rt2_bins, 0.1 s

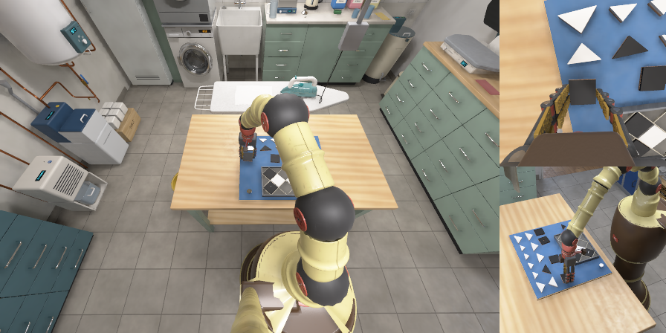R 646 202 938, 0 0 -100, -10 -100 0, 57. Base. Camera 50 196 1805, 51 0 -86, 0 -100 0

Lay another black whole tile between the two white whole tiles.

0 117 116 133 127 128 118 153 128 128 128
